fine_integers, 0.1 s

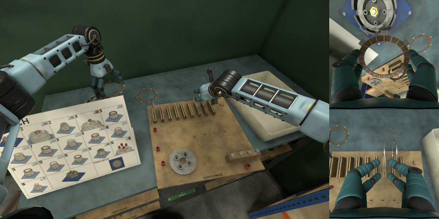R 655 -70 149, 55 20 -81, 34 -94 0, 16, tips 19 -16 131, 19 16 131, -19 16 131, -19 -15 131. L 588 335 189, -4 -12 -99, 95 -32 0, 100, tips 19 58 132, 19 -58 132, -19 -58 132, -19 58 132. Base. Head 10 50. Camera 131 15 644, 64 11 -76, 17 -98 0
65533,-6983,14853,-28474,-5030,-9269,1562,1861,-1596,13109,1857,1585,13102,-1857,1561,13086,-1857,-1534,13092,58809,33474,18901,24924,17861,-1567,9989,1900,5774,13161,1857,-5835,13188,-1857,-5818,13163,-1857,5802,13157,0,0,0,1749,8656

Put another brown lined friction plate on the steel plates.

65571,-6974,14838,-28477,-5016,-9271,1567,1861,-1596,13105,1857,1595,13103,-1857,1541,13095,-1857,-1527,13087,58966,39014,15086,25109,18327,-700,8496,1874,4740,13368,1857,-4124,13467,-1857,-4033,13446,-1857,4016,13439,-4,6,4,1749,8656
